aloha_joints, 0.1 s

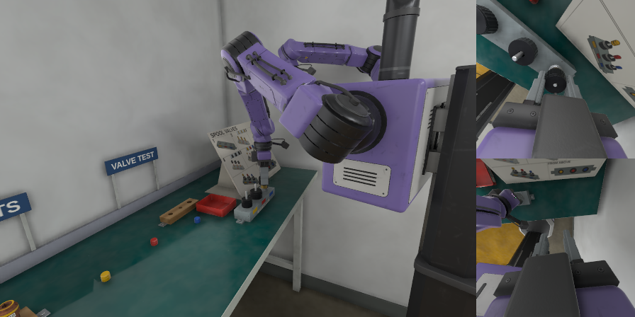R joints 138 43 66 100 -16 -117 67, 460 -181 347, 0 0 -100, 39 -92 0, 31. L joints 126 -2 41 95 -30 -56 123, 456 -7 80, 0 0 -100, 72 -69 0, 40. Torso joints 711. Base. Camera -122 651 419, 71 -65 -27, -68 -73 -5
[2.199, -0.040, 0.723, 1.664, -0.516, -0.971, 2.155, 0.43, 2.409, 0.751, 1.148, 1.750, -0.285, -2.035, 1.178, 0.33, 0.711, 0.000, 0.000, 0.000]

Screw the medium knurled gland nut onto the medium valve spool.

[2.187, -0.049, 0.713, 1.660, -0.527, -0.953, 2.153, 0.31, 2.410, 0.752, 1.148, 1.751, -0.285, -2.035, 1.178, 0.33, 0.711, 0.000, 0.000, 0.000]
